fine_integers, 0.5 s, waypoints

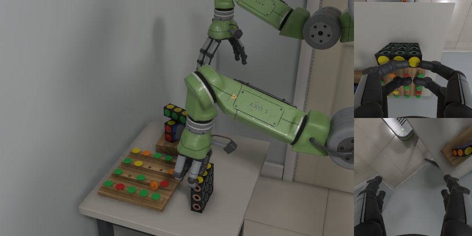R 461 -260 966, 0 0 -100, 65 76 0, 126, tips 18 -74 147, 18 74 147, -18 74 147, -18 -74 147. L 412 198 870, 13 0 -99, 4 100 0, 17, tips 18 18 131, 18 -15 131, -18 -9 128, -18 8 128. Base. Camera 156 949 1518, 31 -80 -52, -94 -35 -2
46052,-25990,96624,10962,29427,8,12610,1842,-7384,14667,1842,7367,14672,-1842,7367,14672,-1842,-7365,14673,41201,19814,86981,649,30074,-1,1668,1842,1812,13052,1842,-1456,13062,-1842,-898,12815,-1842,813,12813,0,0,0

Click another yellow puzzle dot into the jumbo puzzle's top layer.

46013,-26008,96643,10961,29422,12,12610,1842,-7381,14668,1842,7362,14674,-1843,7362,14674,-1842,-7362,14674,41172,19850,87051,642,30059,-5,3179,1842,2636,13064,1842,-2337,13028,-1842,-2000,12866,-1842,1983,12898,0,-2,-1
